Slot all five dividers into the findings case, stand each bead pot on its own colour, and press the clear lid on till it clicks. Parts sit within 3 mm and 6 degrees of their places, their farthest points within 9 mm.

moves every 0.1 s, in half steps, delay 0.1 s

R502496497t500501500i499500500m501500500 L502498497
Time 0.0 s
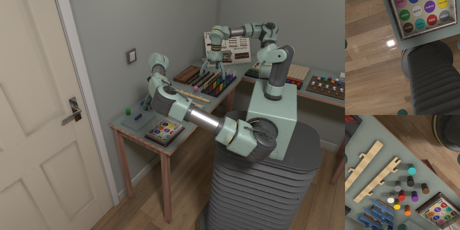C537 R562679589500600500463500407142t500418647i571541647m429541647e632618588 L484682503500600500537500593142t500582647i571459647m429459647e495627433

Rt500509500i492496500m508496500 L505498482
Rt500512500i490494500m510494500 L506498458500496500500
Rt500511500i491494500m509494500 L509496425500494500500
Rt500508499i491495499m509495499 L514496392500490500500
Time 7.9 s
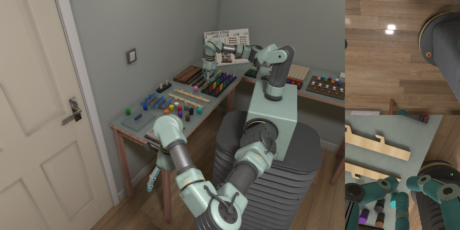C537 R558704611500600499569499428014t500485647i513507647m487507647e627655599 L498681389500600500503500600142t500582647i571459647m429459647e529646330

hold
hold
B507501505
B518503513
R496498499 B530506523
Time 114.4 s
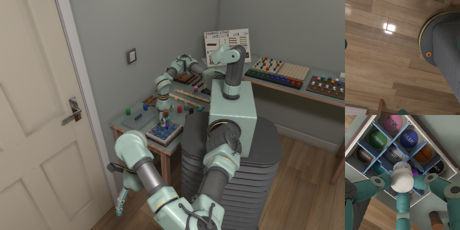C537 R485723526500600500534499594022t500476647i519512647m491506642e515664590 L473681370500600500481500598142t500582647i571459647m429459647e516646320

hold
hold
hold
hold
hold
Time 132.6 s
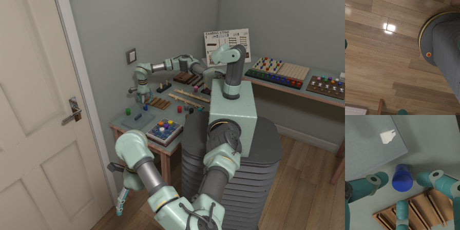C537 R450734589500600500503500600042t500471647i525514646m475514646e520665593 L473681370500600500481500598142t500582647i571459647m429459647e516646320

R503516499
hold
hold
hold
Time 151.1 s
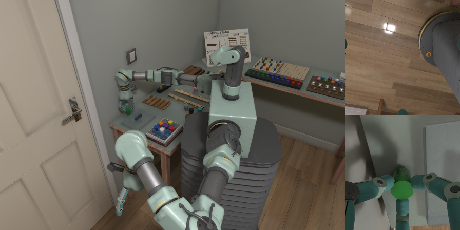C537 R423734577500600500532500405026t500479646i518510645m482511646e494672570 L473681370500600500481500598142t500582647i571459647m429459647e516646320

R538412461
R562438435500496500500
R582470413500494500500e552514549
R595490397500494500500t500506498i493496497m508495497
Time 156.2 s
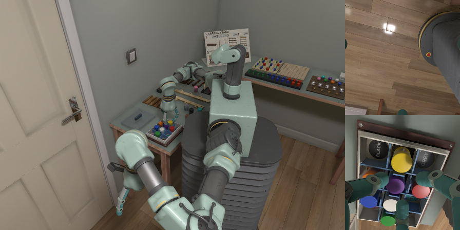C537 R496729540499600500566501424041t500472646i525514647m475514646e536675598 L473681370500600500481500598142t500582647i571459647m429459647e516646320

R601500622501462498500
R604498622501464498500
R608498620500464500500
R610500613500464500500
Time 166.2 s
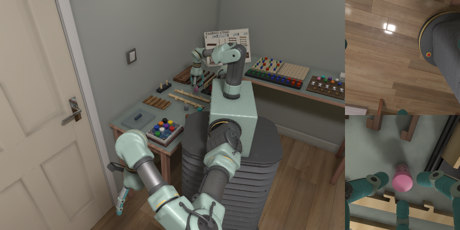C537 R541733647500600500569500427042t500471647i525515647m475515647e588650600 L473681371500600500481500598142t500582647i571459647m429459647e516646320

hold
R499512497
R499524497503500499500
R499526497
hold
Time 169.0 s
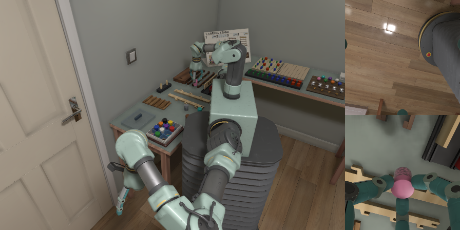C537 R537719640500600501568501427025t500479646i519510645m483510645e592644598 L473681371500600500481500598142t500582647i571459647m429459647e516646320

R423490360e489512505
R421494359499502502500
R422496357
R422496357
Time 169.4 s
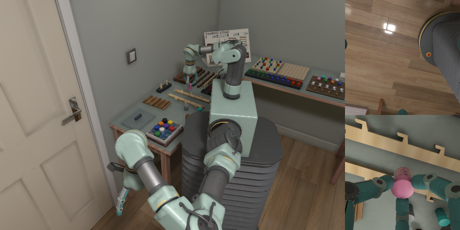C537 R524717618500600501568501427025t500479646i519510645m483510645e590646599 L473681371500600500481500598142t500582647i571459647m429459647e516646320

R422498357497502501500
R421498359
R421498359
R421498359500502500500
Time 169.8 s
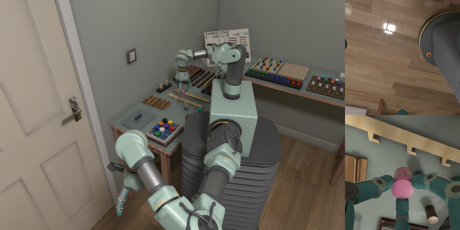C537 R512717598500600501567501426025t500479646i519510645m483510645e582651602 L473681370500600500481500598142t500582647i571459647m429459647e516646320

R423496360500502500500
R423496360i492495496m507494496
R421496359e346570487
R422496357
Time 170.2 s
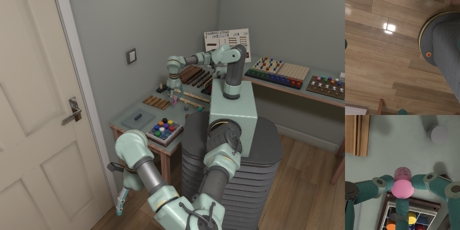C537 R499717576500600501567500425025t500479646i518510645m483509645e563663604 L473681370500600500481500598142t500582647i571459647m429459647e516646320

R421496359500502500500
R424496358
R424498358
R422496357499502502500
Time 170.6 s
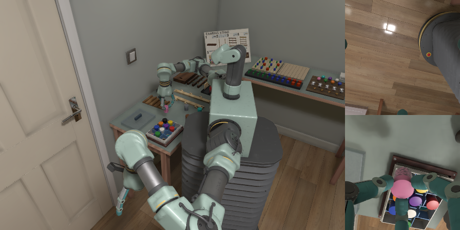C537 R486717553500600501566500425025t500479646i518510645m483509645e536672599 L473681370500600500481500598142t500582647i571459647m429459647e516646320

R423500360e351514413
R426506365e367504412
R440518391e398498425
R461532429
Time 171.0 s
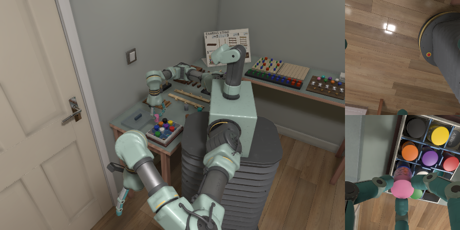C537 R472718530500600500565500424025t500479646i518510645m483509645e512675586 L473681370500600500481500598142t500582647i571459647m429459647e516646320

R482536466i493494497m508496497
R495526489
hold
hold
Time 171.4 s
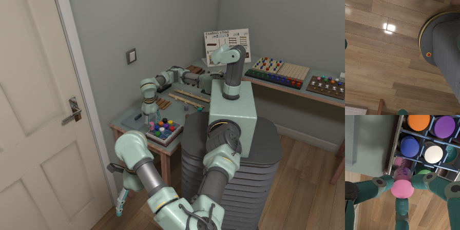C537 R467723521500600501565500424025t500479646i519510645m483509645e504677579 L473681370500600501481500598142t500582647i571459647m429459647e516646320

hold
hold
R503518499
R503538499502500501500
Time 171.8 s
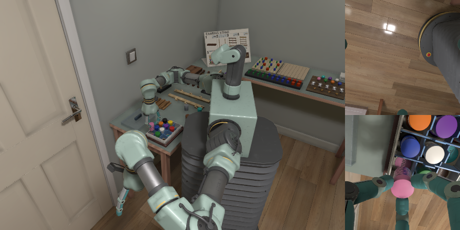C537 R467723521500600500565500424025t500479646i519509645m483509646e504677579 L473681370500600500481500598142t500582647i571459647m429459647e516646320

R503556499
R501560498
R503550499
R502534501i491495496m507494496
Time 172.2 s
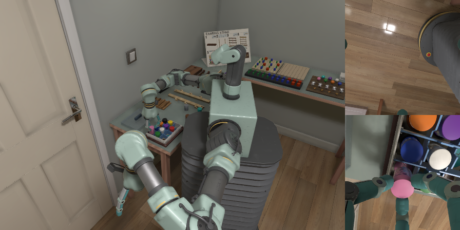C537 R467732520500600501565501424025t500479646i519509645m483509646e505683578 L473681370500600500481500598142t500582647i571459647m429459647e516646320

R502518501
R502506501
hold
hold
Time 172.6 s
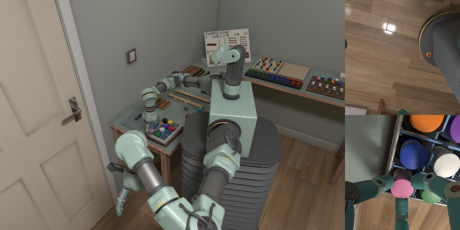C537 R467736520499600501565501424025t500479646i519510645m483508645e506685578 L473681370500600500481500598142t500582647i571459647m429459647e516646320

hold
Rt500503498i496497498m504498498
R502496501t500501500i499500500m501500500
Rt500499500i501501500m499501500
R503492502t500497500i502502500m498501500
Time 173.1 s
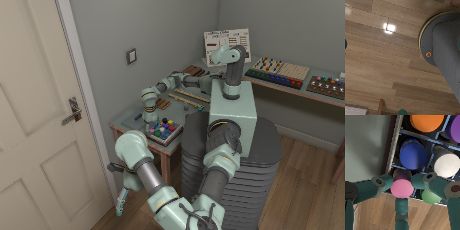C537 R467736520499600501565501424027t500478646i519510646m482509646e506685578 L473681370500600500481500598142t500582647i571459647m429459647e516646320

R505474503t500496500i503502500m497502500
R512452511500502500500t500495500i505503500m494503500
R538444540500510500500m495504500
R570448572500518500500
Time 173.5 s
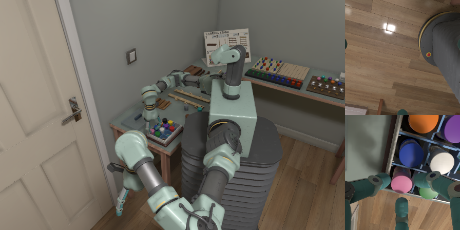C537 R468731521499600501565501424036t500473646i523513646m478511646e506683579 L473681370500600500481500598142t500582647i571459647m429459647e516646320

R595458599498524499500t500499500i501501501m498502501
R608464612498526499500
R613468616498526499500t500499500
R613470616500526500500
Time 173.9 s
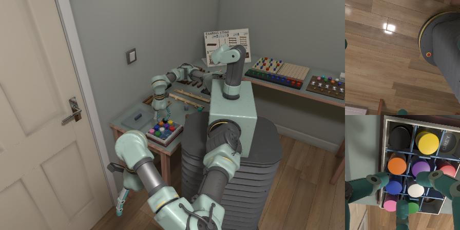C537 R482725536499600500555501416041t500472646i525514647m475514647e520678590 L473681370500600501481500598142t500582647i571459647m429459647e516646320

R613470616501526498500
R613470616501526498500
R613470616501526498500
R613470616500526500500
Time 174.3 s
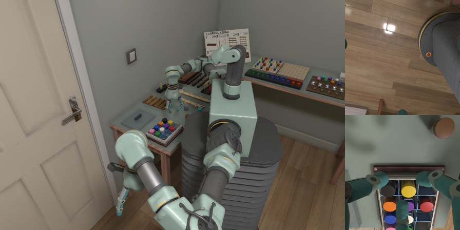C537 R500720555500600500542500409042t500471646i525514647m475514647e548670602 L473681370500600500481500598142t500582647i571459647m429459647e516646320

R610470613500526500500
R604472607500526500500
R586476588500522500500
R565480565500516500500
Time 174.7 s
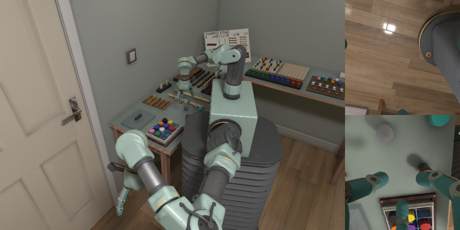C537 R518716573500600500528500404042t500471646i525514647m475514647e578653603 L473681370500600500481500598142t500582647i571459647m429459647e516646320

R539488538
hold
hold
hold
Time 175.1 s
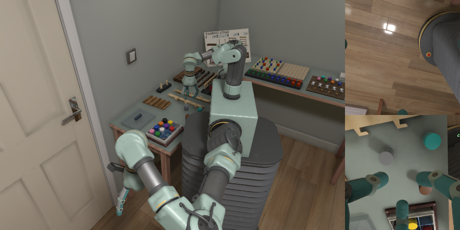C537 R524714580500600500523500403042t500471646i525514647m475514647e591645599 L473681370500600500481500598142t500582647i571459647m429459647e516646320

hold
hold
B497502495
B488507483
R504496498 B479512470
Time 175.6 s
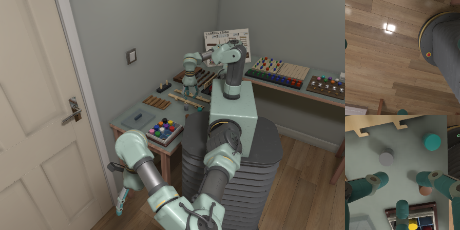C537 R526715580500600500522500402042t500471646i525514647m475514647e596645597 L472681371500600500482500598142t500582647i571459647m429459647e515646319

B477513467
B484508479
hold
hold
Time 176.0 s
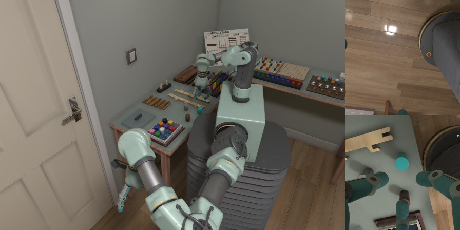C537 R544713576499600501515501401042t500471646i525514647m475514647e611645589 L475681371499600501490499599142t500582647i571459647m429459647e512646318

hold
hold
hold
hold
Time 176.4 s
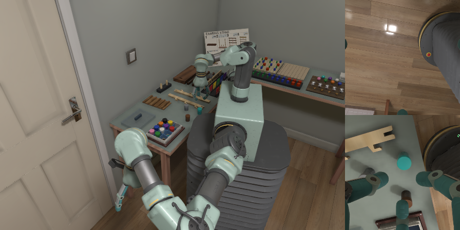C537 R541715577500600500515500401042t500471646i525514647m475514647e610645590 L472681373501600500489500599142t500582647i571459647m429459647e512646319

hold
hold
hold
hold
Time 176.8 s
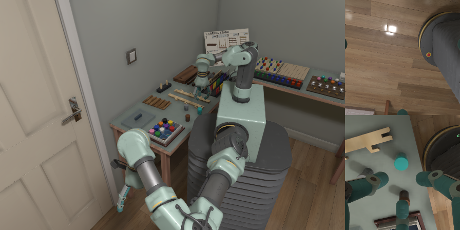C537 R542714576500600500515500401042t500471646i525514647m475514647e610645590 L474681372500600500489500599142t500582647i571459647m429459647e512646318

hold
hold
R504500498
R503518499
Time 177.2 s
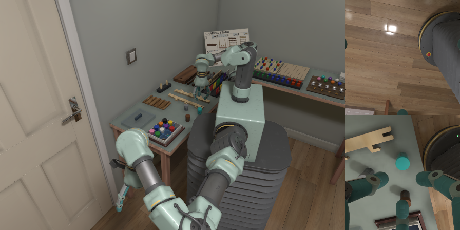C537 R542714577500600500515500401042t500471646i525514647m475514647e610645590 L474681372500600500489500599142t500582647i571459647m429459647e512646318

R501540498
R503568499
R503586499
R503582499
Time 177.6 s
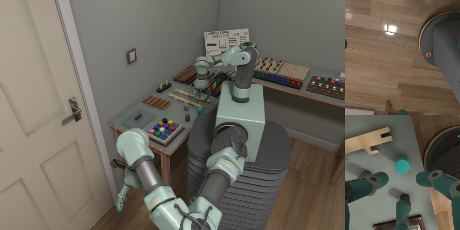C537 R542720577500600500515500401042t500471646i525514647m475514647e609646591 L474681372500600500489500599142t500582647i571459647m429459647e512646318

R504566498
R503538499
R503518499
hold
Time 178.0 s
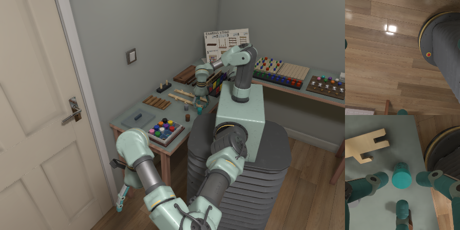C537 R542732577500600500515500401042t500471646i525514647m475514647e606648592 L474681372500600500489500599142t500582647i571459647m429459647e512646318

hold
hold
R500514500
R500528500
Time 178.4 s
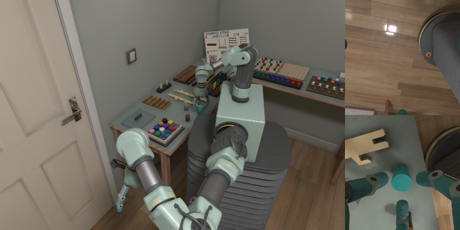C537 R542732577500600500515500401042t500471646i525514647m475514647e606648592 L474681372500600500489500599142t500582647i571459647m429459647e512646318

R500528500
hold
hold
hold
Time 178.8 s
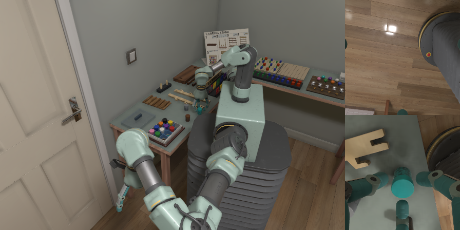C537 R542737577500600500515500401042t500471646i525514647m475514647e605650593 L474681372500600500489500599142t500582647i571459647m429459647e512646318

hold
Rt500504500i496498500m504498500
Rt500511500i491495500m510495500
Rt500503499i495498498m505497498
Rt500502500i497499500m503499500
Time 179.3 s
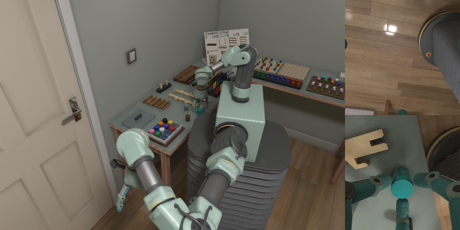C537 R542737577500600500515500401030t500477646i520511647m480511647e605650593 L474681372500600500489500599142t500582647i571459647m429459647e512646318

Rt500501500i499499500m501499500
Rt500505499i494497498m506497498
Rt500508498i490494496m510494496
Rt500509497i488493495m512493495
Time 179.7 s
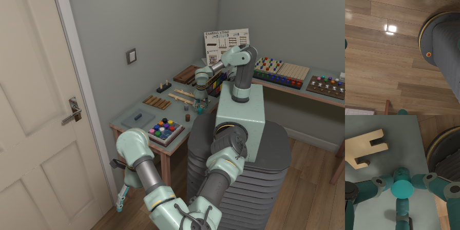C537 R542737577500600500515500401026t500479646i518510646m482510646e605650593 L474681372500600500489500599142t500582647i571459647m429459647e512646318

R503494499i489494495m511494495
R503476499
R501454498
R492424490500502500500
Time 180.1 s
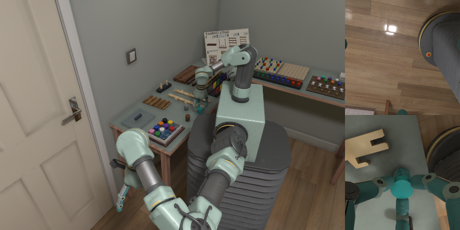C537 R542735577500600500515500401025t500479646i518510646m482510646e605650593 L474681372500600500489500599142t500582647i571459647m429459647e512646318

R481408475
R456424447500504500500
R432454419
R415480400500504500500
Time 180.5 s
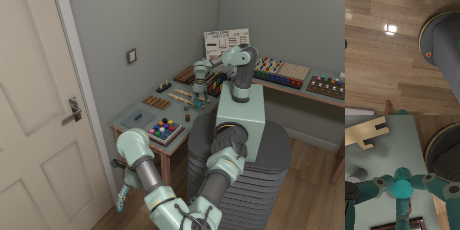C537 R538723572500600500514500401025t500479646i518510646m483510646e605649593 L474681372500600500489500599142t500582647i571459647m429459647e512646318

R407492390
R405496387499504502500e326602512
R405496387499504502500e316586496
R406496385500504500500e310570479
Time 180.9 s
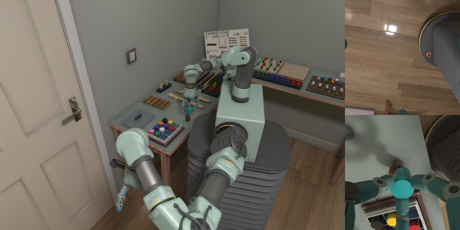C537 R520722552500600500511500401025t500479646i518510646m482510646e574668597 L473681372500600500489500599142t500582647i571459647m429459647e512646318

R407496388500504500500e312560462
R405496387
R405498387
R408498389499502502500
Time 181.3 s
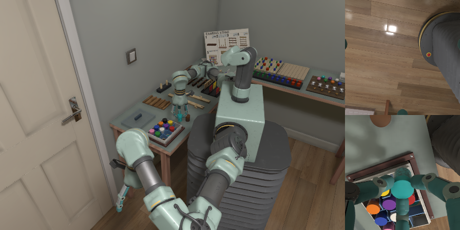C537 R504721534500600500509500400025t500479646i518510646m482510646e544677590 L473681372500600500489500599142t500582647i571459647m429459647e512646318

R415500396499504502500
R434506418
R455510441
R476510467e463502473
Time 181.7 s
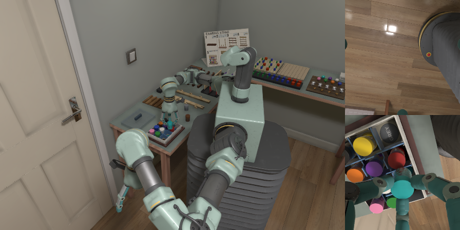C537 R493722521500600500508500400025t500479646i518510646m482510646e528679581 L473681372500600500489500599142t500582647i571459647m429459647e512646318

Re483500486
hold
hold
R502498501
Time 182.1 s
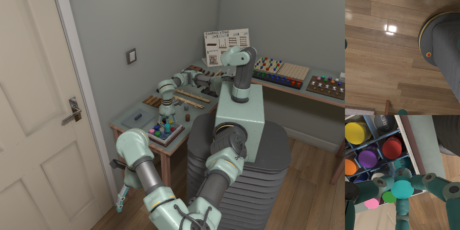C537 R491723518500600500508500400025t500479646i518510646m482510646e523680578 L474681372500600500489500599142t500582647i571459647m429459647e512646318

hold
R502508501
R502528501503500499500
R502546501504500501500
R502558501
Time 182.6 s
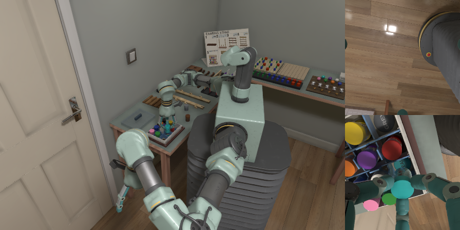C537 R491726518500600500508500400025t500479646i518510646m482510646e524681578 L474681372500600500489500599142t500582647i571459647m429459647e512646318

R503556502
R503544502
R503526502
R502512501
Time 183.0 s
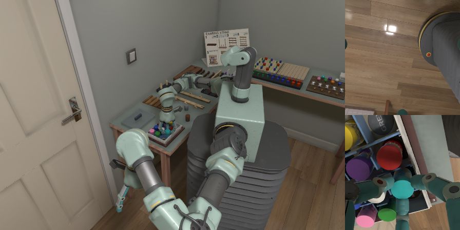C537 R491735518500600502508502400025t500479646i518510646m482510646e525686577 L474681372500600500489500599142t500582647i571459647m429459647e512646318

hold
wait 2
R503496499t500506498i493496497m508495497
Rt500502499i497499499m503498499
Rt500499500i501500500m499500500
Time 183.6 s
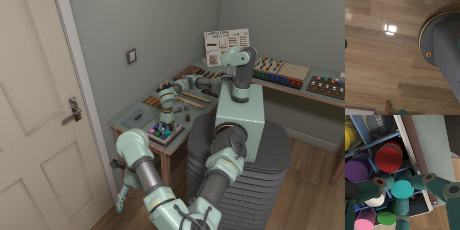C537 R490736518499600502508502400025t500479646i518510646m482510647e525687577 L474681372500600500489500599142t500582647i571459647m429459647e512646318

R502492501t500498500i502501500m498501500
R502476504t500497500i503502500m497502500
R507458512500502500500t500496500i503502500m497502500
R521454548500508500500t500495500i505503500m495503500
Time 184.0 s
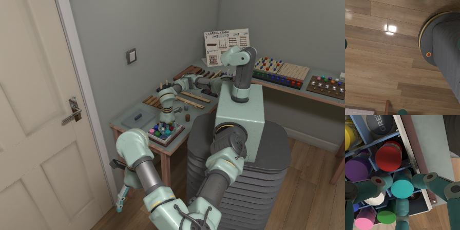C537 R490734518499600502508502400031t500476647i520511646m480511647e525685577 L474681372500600500489500599142t500582647i571459647m429459647e512646318

R539464586498514499500t500496500
R553480619498518499500i503502500
R559492635498520499500
R560496641500520500500t500499500
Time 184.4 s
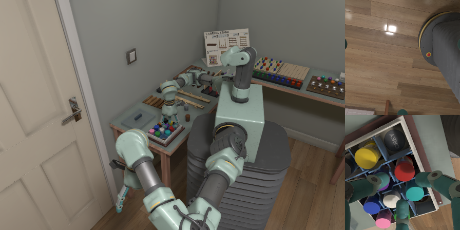C537 R495729528500600501502501400040t500472647i524514647m476514647e535681585 L473681372500600501489499599142t500582647i571459647m429459647e512646318

R562498642500520500500
R562498642500522500500
R562498642500522500500
R562498642500520500500
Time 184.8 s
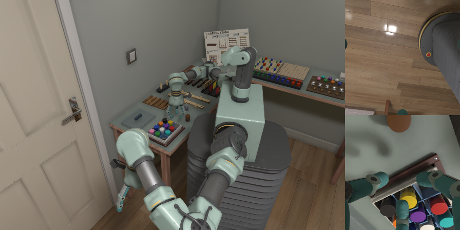C537 R505729551500600500490500400042t500471647i525514647m475514647e559676594 L474681372500600500489500599142t500582647i571459647m429459647e512646318

R560498641500520500500
R560500638500520500500
R555504627500520500500
R543514598500516500500
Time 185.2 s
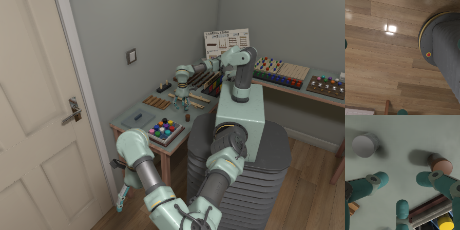C537 R514729574500600500479500402042t500471647i525514647m475514647e580666597 L474681372500600500489500599142t500582647i571459647m429459647e512646318

R529520565
R517518533
hold
R504502505
